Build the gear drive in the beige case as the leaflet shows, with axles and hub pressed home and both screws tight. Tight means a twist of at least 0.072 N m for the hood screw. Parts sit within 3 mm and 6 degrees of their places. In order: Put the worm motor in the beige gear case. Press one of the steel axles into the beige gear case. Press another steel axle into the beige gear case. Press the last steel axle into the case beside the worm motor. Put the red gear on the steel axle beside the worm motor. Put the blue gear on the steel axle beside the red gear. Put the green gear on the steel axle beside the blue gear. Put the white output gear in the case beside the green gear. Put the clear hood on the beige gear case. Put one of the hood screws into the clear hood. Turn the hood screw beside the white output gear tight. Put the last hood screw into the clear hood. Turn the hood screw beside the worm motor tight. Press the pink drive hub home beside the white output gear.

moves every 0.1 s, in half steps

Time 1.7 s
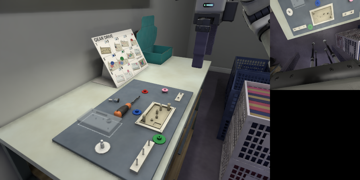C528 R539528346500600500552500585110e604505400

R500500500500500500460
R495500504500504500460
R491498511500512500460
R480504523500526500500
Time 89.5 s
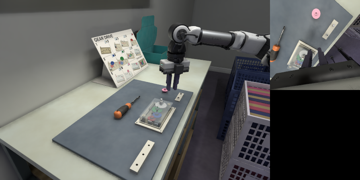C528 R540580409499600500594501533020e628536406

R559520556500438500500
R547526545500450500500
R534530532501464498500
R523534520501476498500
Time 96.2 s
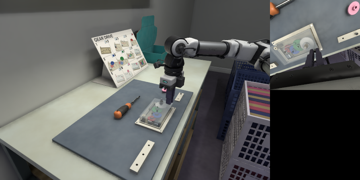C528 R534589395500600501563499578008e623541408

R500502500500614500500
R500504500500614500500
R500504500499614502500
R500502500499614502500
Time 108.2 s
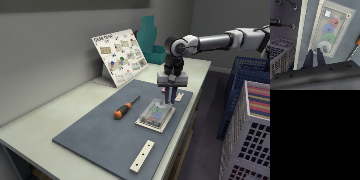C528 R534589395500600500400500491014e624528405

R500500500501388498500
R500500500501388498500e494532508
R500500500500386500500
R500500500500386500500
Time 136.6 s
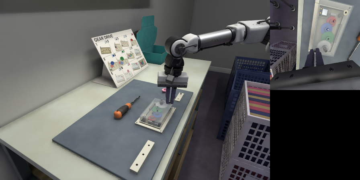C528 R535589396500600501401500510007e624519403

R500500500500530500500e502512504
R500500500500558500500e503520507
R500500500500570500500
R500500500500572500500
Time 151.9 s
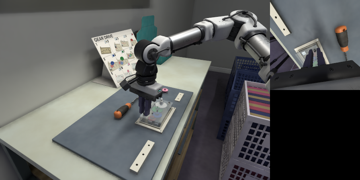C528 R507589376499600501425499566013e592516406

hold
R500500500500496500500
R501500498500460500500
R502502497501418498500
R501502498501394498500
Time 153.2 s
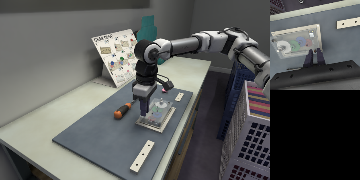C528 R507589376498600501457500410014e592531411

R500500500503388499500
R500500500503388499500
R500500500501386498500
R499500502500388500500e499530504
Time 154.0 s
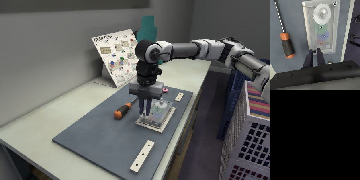C528 R507589376498600501597503474014e591540412

R498500499501388498500
R500500500501388498500
R500500500503388499500
R500500500502388501500
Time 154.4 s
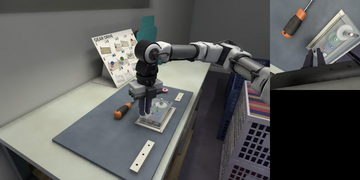C528 R507589376498600500584502554014e590543412

R500500500501386498500
R500500500501386498500e498488499
R500500500501390498500
R502500501501426498500
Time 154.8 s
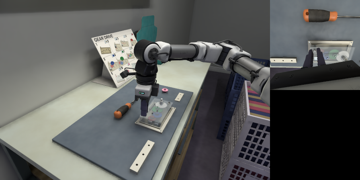C528 R507589376499600500518500598014e590543412

R500502500500470500500
R500500500500494500500
hold
R500500500500500500486
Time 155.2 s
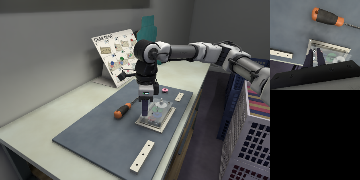C528 R507589376499600500504500600013e589544412

hold
hold
hold
hold
hold
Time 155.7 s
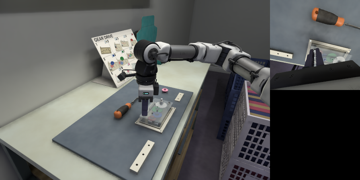C528 R507589376499600500504500600008e589544412

R500500500500504500500
R500500500500538500500
R500500500501582498500
R502500501501606498500
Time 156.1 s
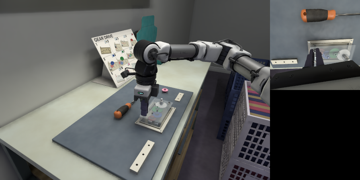C528 R507589376500600500542500591008e589542412

R502500501498612499500
R502500501498614499500
R502500501498614499500
R502500501499614497500
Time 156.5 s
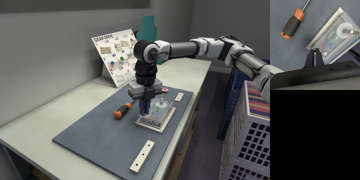C528 R507589375499600499595501530008e590538412

R502500501499614497500
R502500501499614497500
R503500502501614498500
R503500502501614498500
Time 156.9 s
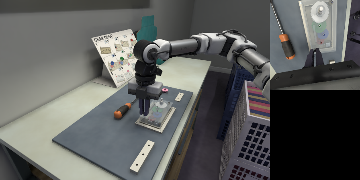C528 R507589375499600499586501449008e591533411

R503500502499614497500
R503502502499614497500
R504502501499614497500
R504500501499614497500
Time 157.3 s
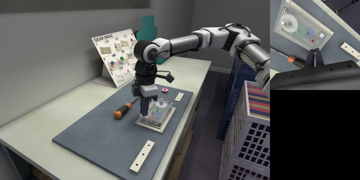C528 R507589376498600499520500402008e592526410

R504500501498614496500
R506502499498614496500
R506502499499614497500e501492498
R506502499499614497500e502500501
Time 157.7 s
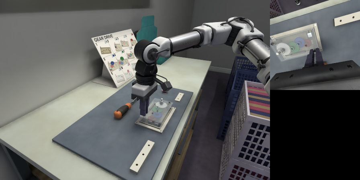C528 R507589376498600500440499420008e592521408

R504502498498614496500
R504502498498612496500e499504502
R504500498499612497500e501506503
R504502498499614497500e502500501
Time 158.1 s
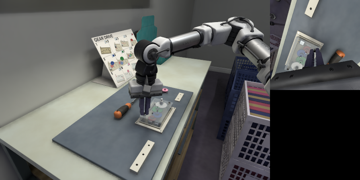C528 R507589376498600500400498491008e592521408

R502502497498614499500e499504502
R502500497498614499500
R502500497497610498500e498478492
R502500497498576499500
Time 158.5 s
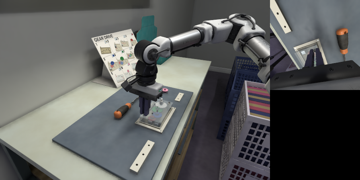C528 R507589376499600500419499559008e592518407

R501500498498532499500
hold
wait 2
R501500498500500500510
R501500498500500500506
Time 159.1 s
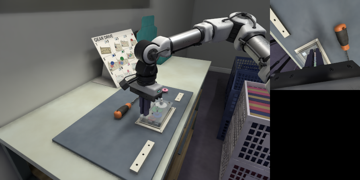C528 R507589376498600500429499570008e592517407

hold
hold
R500500500500496500500
R500500500500462500500
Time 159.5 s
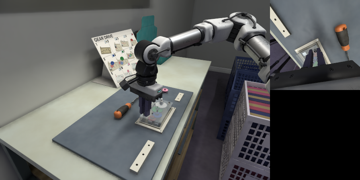C528 R507589376499600500426499567014e592517407

R500500500500418500500
R500500500502392501500e497540512
R499500502503388499500
R500500500503386499500
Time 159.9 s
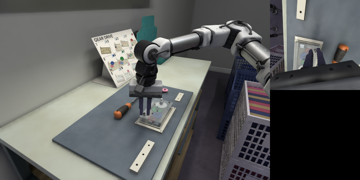C528 R507589376499600500400499497014e592524409

R500500500502386501500
R500500500502386501500
R499500502502386501500
R499500502502386501500
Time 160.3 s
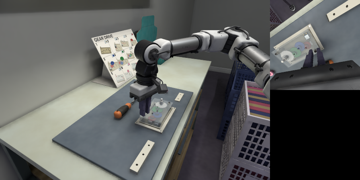C528 R507589376498600501428499430014e592529410

R500500500500388500500e498532506
R500500500503388499500
R498500499502386501500
R500500500502386501500
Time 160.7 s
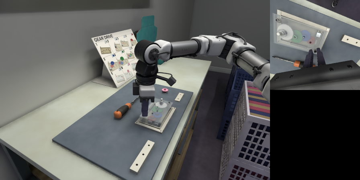C528 R507589376498600500514500401014e591535412

R500500500502386501500
R500500500503386499500
R500500500501386498500
R500500500500386500500e496526502
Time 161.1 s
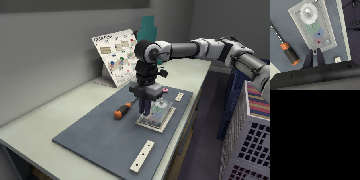C528 R507589376498600500583501444014e591539412

R500500500502386501500
R500500500502386501500
R500500500502388501500
R500500500502388501500
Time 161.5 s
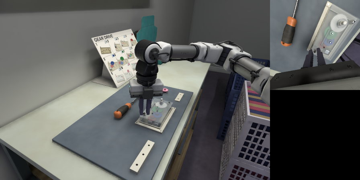C528 R507589376498600499597502524014e590544412

R500500500503386499500
R500500500503386499500
R500500500501386498500e498484499
R500500500501386498500
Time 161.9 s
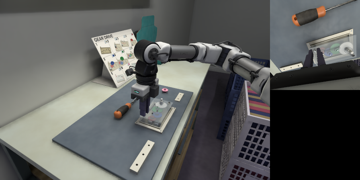C528 R507589376499600500556501583014e590544412

R500500500503390499500
R500502500500424500500
R500500500500468500500
hold
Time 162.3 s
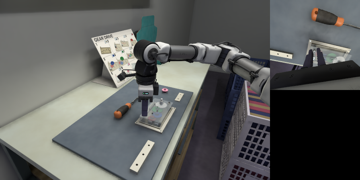C528 R507589376499600500504500600014e589545412

hold
R500500500500500500486
hold
hold
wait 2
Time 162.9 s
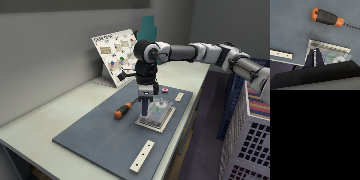C528 R507589376499600500504500600008e589544412

hold
R500500500500504500500
R500502500500538500500
R500502500500582500500
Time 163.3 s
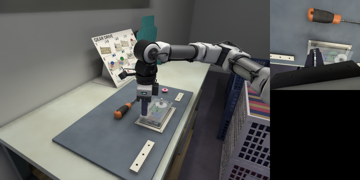C528 R507589376499600500523500597007e589544412

R500502500498606499500
R502502501498612499500
R502502501498614499500
R502502501500614500500
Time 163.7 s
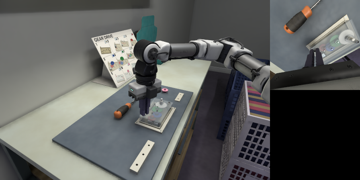C528 R507589376499600499587501549007e590540412

R502502501500614500500
R502502501498614499500
R503502502499614497500
R503502502499614497500
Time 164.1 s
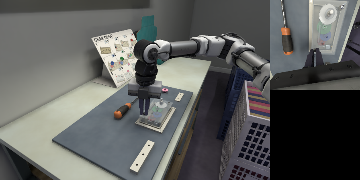C528 R507589376499600500595501468007e591536412

R503502502499614497500
R503502502499614497500
R504502501499614497500
R504502501499614497500
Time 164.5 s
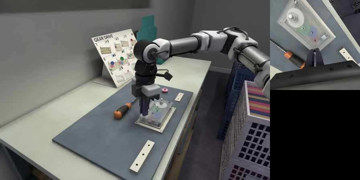C528 R507589376498600500539500408007e591530411

R504502501499614497500
R504502501499614497500
R504502501499614497500
R504502501499614497500
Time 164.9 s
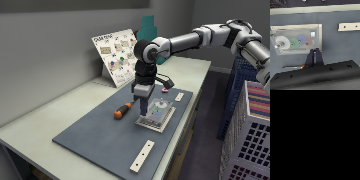C528 R507589376498600500467499405007e592523409

R504502501499612497500e501472491
R506502499499612497500e503496499
R504502498499614497500e499506502
R504502498498614499500
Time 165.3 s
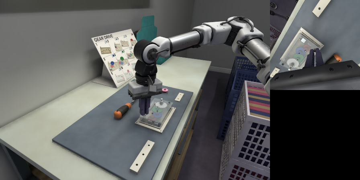C528 R507589376499600501408499461007e592521408

R504502498498614499500e499506502
R504502498498614499500e501506503
R502502497498614499500
R502502497498610499500
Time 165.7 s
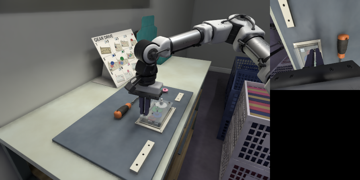C528 R507589376499600501414498551007e592519407

R501502498498576499500
R501502498498532499500
hold
hold
R501502498498498499510
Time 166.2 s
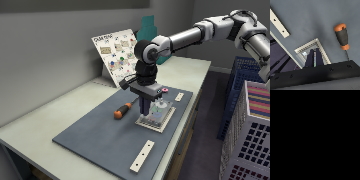C528 R507589376499600501429499570007e592515406

R501502498498498499506
hold
hold
R498502499500482500500
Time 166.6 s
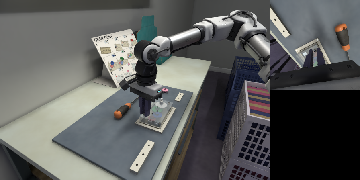C528 R507589376499600500428499569013e592516406

R500500500500440500500
R499500502503404499500e498534513
R499500502503388499500
R500500500500386500500
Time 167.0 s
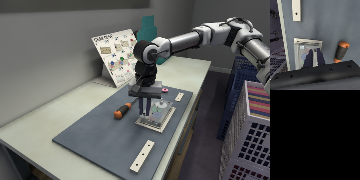C528 R507589376500600501400500507013e591521408

R500500500500386500500
R499498502502386501500
R500500500503386499500
R500500500503386499500
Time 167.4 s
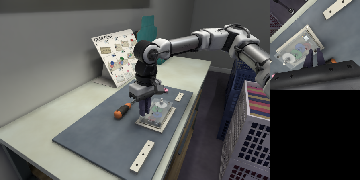C528 R507589376499600502428501431013e591527410

R500500500502386501500e498534506
R500500500500388500500
R499500502501388498500
R499500502503386499500
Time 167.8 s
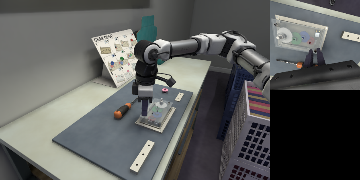C528 R507589376499600502503502400013e591533411

R500500500502386501500
R500500500500386500500
R500500500501386498500
R498500499501386498500
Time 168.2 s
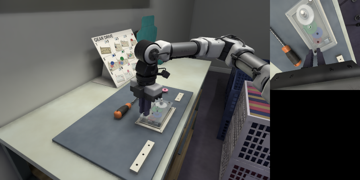C528 R507589376498600501577502436013e591538412

R500500500502386501500
R500500500502386501500
R500500500501388498500e498526503
R500500500501388498500
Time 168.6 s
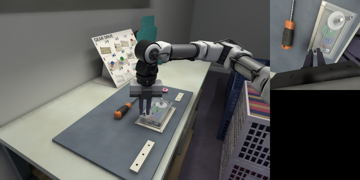C528 R507589376498600500599502513013e590542412

R500502500501386498500
R500500500502386501500
R500500500502386501500
R500500500501386498500e502494501
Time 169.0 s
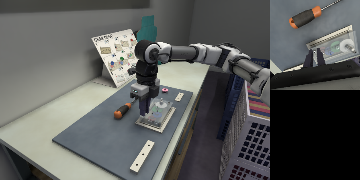C528 R507589376498600500564502576013e590546412

R500500500501386498500e497478498
R500500500501404498500
R502500501501446498500
hold
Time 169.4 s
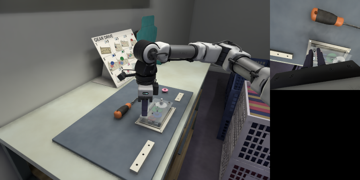C528 R507589376500600500504500600013e589543412

hold
R500500500500500500487
hold
hold
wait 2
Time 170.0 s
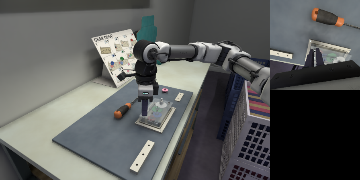C528 R507589376500600499504501600008e589543412

hold
R500500500500504500500
R500500500500538500500
R500500500500582500500
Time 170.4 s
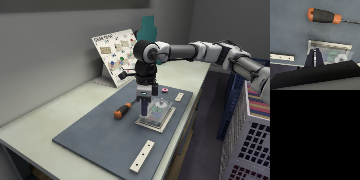C528 R507589376500600500515500599008e589543412

R500500500500608500500
R501500503501614498500
R501500503501614498500
R501500503501614498500
